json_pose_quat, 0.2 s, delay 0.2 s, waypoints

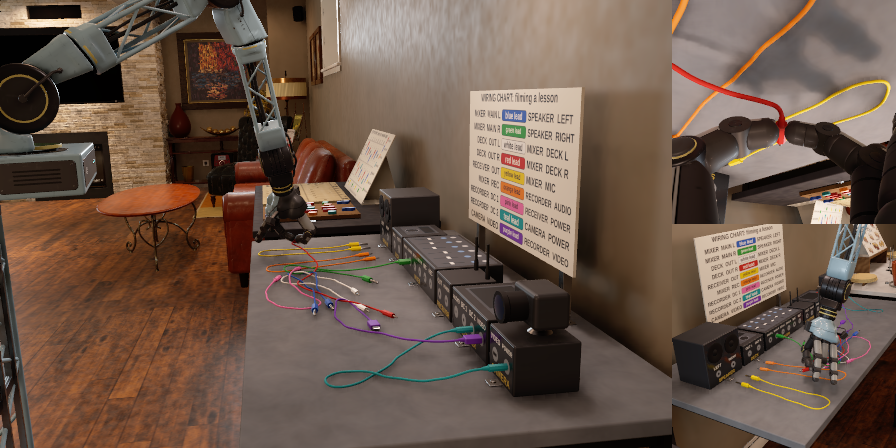R 688 335 60, 24 37 -90, -69 72 11, 4, tips 0 -17 158, 30 110 169, 0 11 160, -30 100 174. Camera 285 -1398 469, 29 94 -20, 95 -30 -3
{"arm": {"position": [0.688, 0.335, 0.060], "rotation": [0.181, -0.351, 0.909, 0.133], "gripper": 0.004, "thumb": [0.000, -0.017, 0.158], "index": [0.030, 0.110, 0.169], "middle": [0.000, 0.011, 0.160], "ring": [-0.030, 0.100, 0.174]}}

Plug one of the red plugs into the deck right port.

{"arm": {"position": [0.721, 0.311, 0.085], "rotation": [0.189, -0.292, 0.930, 0.116], "gripper": 0.000, "thumb": [0.000, -0.007, 0.152], "index": [0.030, 0.108, 0.170], "middle": [0.000, -0.004, 0.151], "ring": [-0.030, 0.097, 0.175]}}
